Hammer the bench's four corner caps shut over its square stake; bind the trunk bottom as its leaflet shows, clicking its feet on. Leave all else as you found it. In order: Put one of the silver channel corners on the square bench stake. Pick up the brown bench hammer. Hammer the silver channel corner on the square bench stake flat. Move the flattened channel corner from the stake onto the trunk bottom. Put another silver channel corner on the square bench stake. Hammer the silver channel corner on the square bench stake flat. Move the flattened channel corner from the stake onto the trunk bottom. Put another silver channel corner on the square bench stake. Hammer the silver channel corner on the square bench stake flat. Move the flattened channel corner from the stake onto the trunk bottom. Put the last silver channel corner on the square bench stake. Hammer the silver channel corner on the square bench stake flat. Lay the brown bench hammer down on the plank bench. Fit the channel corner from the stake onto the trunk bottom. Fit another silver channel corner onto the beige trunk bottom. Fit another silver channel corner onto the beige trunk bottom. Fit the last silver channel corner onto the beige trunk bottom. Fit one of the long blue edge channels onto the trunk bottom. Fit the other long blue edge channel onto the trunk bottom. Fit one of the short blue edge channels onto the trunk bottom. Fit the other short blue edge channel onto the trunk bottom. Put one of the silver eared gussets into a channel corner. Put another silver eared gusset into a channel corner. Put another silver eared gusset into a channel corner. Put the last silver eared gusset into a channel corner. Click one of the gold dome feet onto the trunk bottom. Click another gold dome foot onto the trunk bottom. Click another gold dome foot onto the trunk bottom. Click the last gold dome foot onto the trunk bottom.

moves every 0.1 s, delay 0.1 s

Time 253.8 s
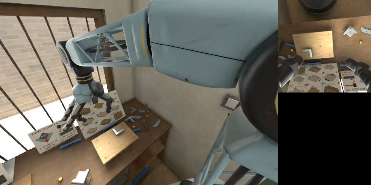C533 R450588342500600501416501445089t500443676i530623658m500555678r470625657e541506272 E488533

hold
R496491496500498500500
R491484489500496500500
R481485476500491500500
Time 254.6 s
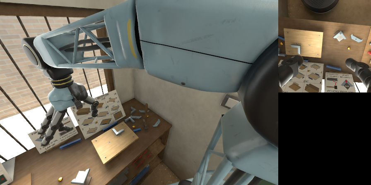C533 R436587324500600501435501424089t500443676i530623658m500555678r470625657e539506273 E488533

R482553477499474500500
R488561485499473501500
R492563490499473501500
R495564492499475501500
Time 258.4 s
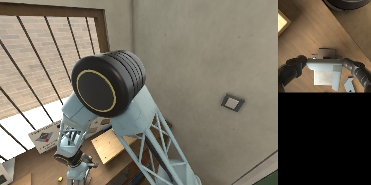C533 R423688314500600500494500400071t500452676i530615665m500546678r470617663e488524301 E488533

R506500493i500494504r500492506
R508500492r500492505
R508500491r500492505
R510500488i500502498r500493504
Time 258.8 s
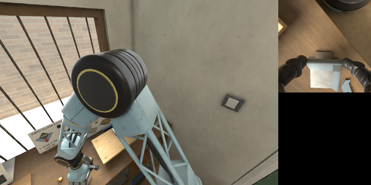C533 R425688311500600500494500400071t500452676i530605672m500546678r470607670e490523299 E488533

R512497486r500492504
R509484491
R504470497i500505497r500494503
R501455503m500487498r500494502
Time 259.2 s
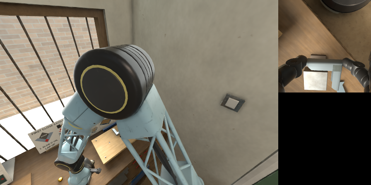C533 R429682307500600500494500400071t500452676i530603674m500546678r470599674e496519296 E488533

R503446509500502500500e539481482
R508444518500506500500e540482481
R513448528499511499500
R518462541499515499500
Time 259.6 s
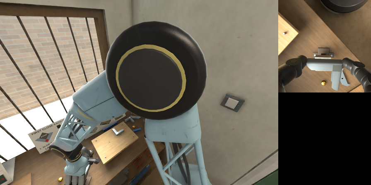C533 R432660314499600500486500401071t500452676i530608671m500546678r470594676e512512289 E488533

R522475551500517499500
R525488556500519499500
R525496558500520500500
R526500558500520500500
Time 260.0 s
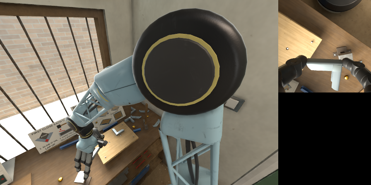C533 R440653333500600500465500406071t500452676i530608671m500546678r470594676e518510290 E488533

R526500558501520500500
R526502557501519499500
R525507556501518499500
R523518552501517500500
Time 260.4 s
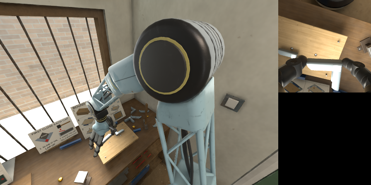C533 R451655360500600500438500422071t500452676i530608671m500546678r470594676e517513299 E488533

R521530545501515500500
R514541531501510500500e479516530
R507545517501506500500
R503539505
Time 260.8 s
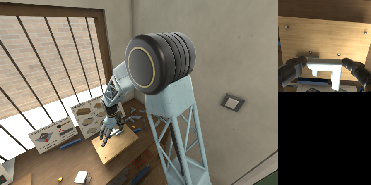C533 R457670374500600499426499433071t500452676i530608671m500546678r470594676e510518312 E488533

R502528501
R500514500
R499505499
R500500499500500500500
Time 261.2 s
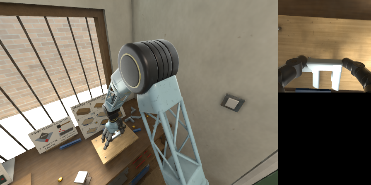C533 R457677374500600500425500433071t500452676i530608671m500546678r470594676e507521316 E488533

hold
hold
R500507499
R501513498
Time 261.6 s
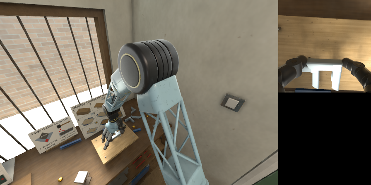C533 R457677374500600500425500434071t500452676i530608671m500546678r470594676e507521316 E488533

R501515498
R501512499
R501510499
R500509500
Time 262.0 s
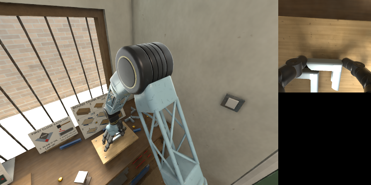C533 R458684373500600500425500434071t500452676i530608671m500546678r470594676e504524319 E488533

hold
R500501500t500506500m500490499
Rt500502500m500497500
Rt500499500m500501500
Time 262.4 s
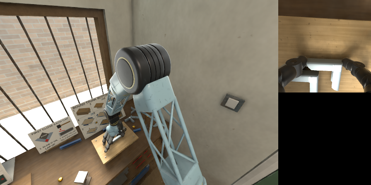C533 R458685373500600500425500434073t500451676i530608671m500547678r470594676e504524320 E488533

hold
Rt500499500
Rt500499500m500501500
Rt500496500i500502499m500503500r500504498
Rt500492500i500507495m500507500r500512494
Rt500494500m500506500r500516491
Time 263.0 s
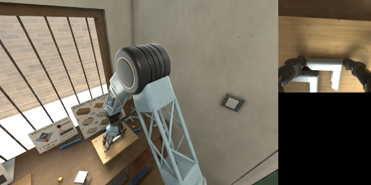C533 R458685373500600500425500434078t500449676i530608670m500550678r470596675e504524320 E488533

Ri500513490m500503500r500520488
R500498500i500510492r500514491
R500489500i500509493r500509494
R500478500t500499500i500506495m500501500r500507495
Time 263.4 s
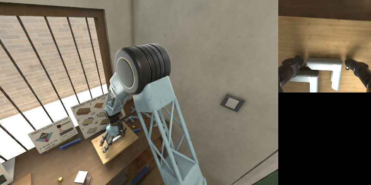C533 R458684373500600500425500434087t500444676i530620661m500554678r470617663e505523319 E488533

R500470500r500506495
R502465502t500499500r500505496
R509461511500504500500
R517460523500509500500
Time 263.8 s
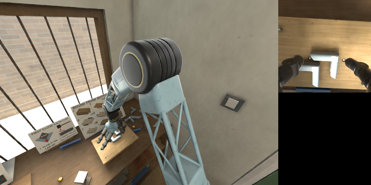C533 R458671374500600500425500434088t500443676i530624657m500555678r470624658e512518312 E488533

R525471539500514500500e510497500
R529486551499518499500
R529496558499521499500
R527499561500523500500
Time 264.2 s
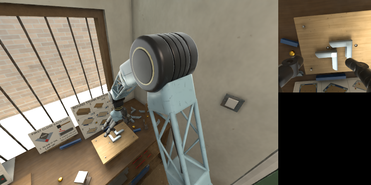C533 R468661391500600500413500451088t500443676i530624657m500555678r470625657e514519316 E488533

R523500561501525500500
R519501562501526499500
R515501564501526499500
R513500565501526500500e486526536
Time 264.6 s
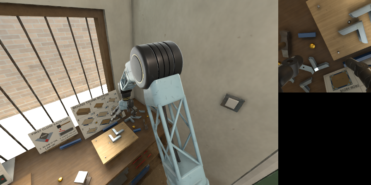C533 R476661413500600500402500481088t500443676i530624657m500555678r470625657e512525327 E488533

R511500565501527500500e485529536
R507501565501526500500e486533538
R505502565501526500500e487537539
R503503565501525500500
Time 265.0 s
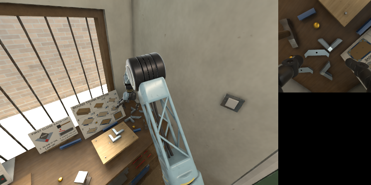C533 R480661440500600499402500519088t500443676i530624657m500555678r470625657e506537342 E488533

R501509562501523500500
R500518559501521500500e500548544
R499532552502519500500e503550542
R499543544502517500500
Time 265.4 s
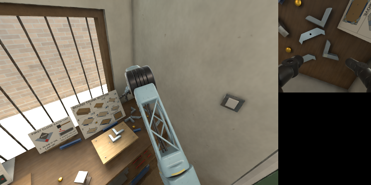C533 R481666469500600499416501554088t500443676i530624657m500555678r470625657e503561365 E488533

R498552529501512500500
R498552516501506500500
R499544506
R499531501502500501500
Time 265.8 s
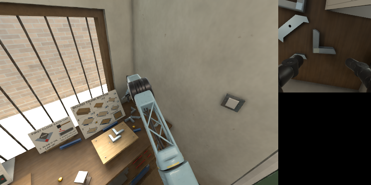C533 R480686479501600498425502566088t500443676i530624657m500555678r470625657e502578374 E488533

R499517500
R500506499
hold
hold
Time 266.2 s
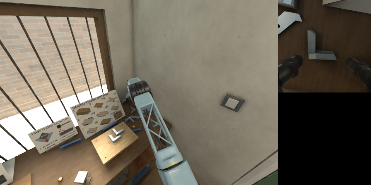C533 R480693480500600500425500566088t500443676i530624657m500555678r470625657e502579375 E488533

R504508502
R508517504
R509520505
R506515503
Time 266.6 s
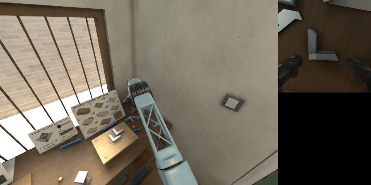C533 R481696480500600500425500566088t500443676i530624657m500555678r470625657e502581376 E488533

R502513501
R501512500
R500507500
R500502499t500502500m500498500
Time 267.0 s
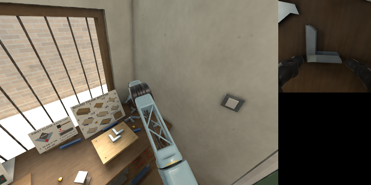C533 R483702481500600500425500566088t500443676i530624657m500555678r470625657e503585378 E488533

Rt500505500m500495500
Rt500508500m500491500
Rt500505500m500495500
Rt500503500i500499501m500495500r500498501
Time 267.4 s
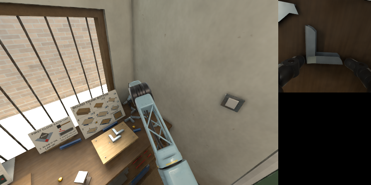C533 R483702481500600500425500566081t500447676i530624657m500552678r470625657e503584378 E488533

Rt500506499i500496504m500490499r500493506
Rt500508499i500492507m500487499r500493506
Rt500509499i500492507m500488499r500492506
R500499500t500509500i500492506m500488499r500492506
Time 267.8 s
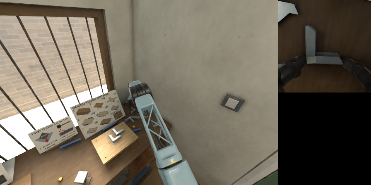C533 R483702481500600500425500566072t500451676i530621661m500546678r470619661e503584378 E488533

R500495500i500492506m500487499r500492506
R500490500t500509499i500493505r500492505
R500485500i500493505r500492505
R500481500i500496503r500492505
